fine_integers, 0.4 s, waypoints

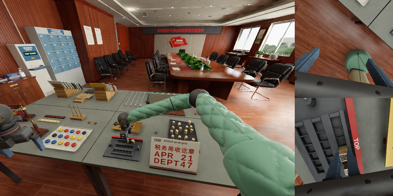R 728 -25 61, 0 0 -100, 91 -41 0, 15. L 594 431 293, 0 0 -100, 0 -100 0, 110. Camera 151 -22 740, 84 -25 -48, -28 -96 1
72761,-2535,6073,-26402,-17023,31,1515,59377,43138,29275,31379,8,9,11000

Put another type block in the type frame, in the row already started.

72809,-2424,5044,-26398,-17030,31,3013,59423,43191,29218,31394,15,11,11000
